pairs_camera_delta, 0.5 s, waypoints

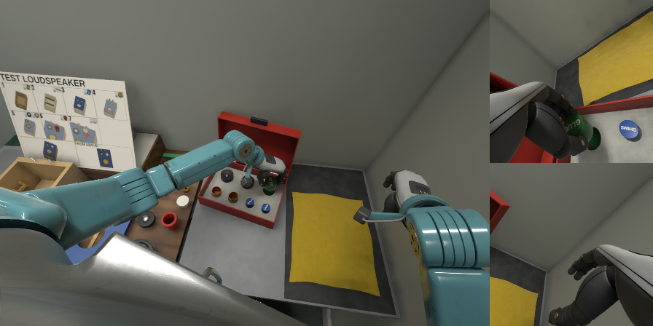R 312 82 485, 13 42 90, 48 -82 31, 65, tips 15 7 124, 21 87 126, 4 87 125. L 87 65 738, -1 61 79, -97 20 -16, 35, tips 15 -22 124, 21 -72 125, 4 -73 125. Base. Head 24 53. Camera 719, 0 -61 -80

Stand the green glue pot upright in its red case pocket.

R: position x=+0 y=+0 z=+0 grip=+1 thumb thumb_x=+0 thumb_y=+0 thumb_z=+0 index index_x=+0 index_y=+0 index_z=+0 | L: position x=+1 y=+13 z=+28 rotation rx=+0.4 ry=-0.1 rz=-0.1 grip=-14 thumb thumb_x=+1 thumb_y=-14 thumb_z=-3 index index_x=-1 index_y=+10 index_z=-2 middle middle_x=+0 middle_y=+5 middle_z=-1 | base forward=+0 left=+0 turn_left=+0.0 | head pan=-0.1 tilt=+0.0
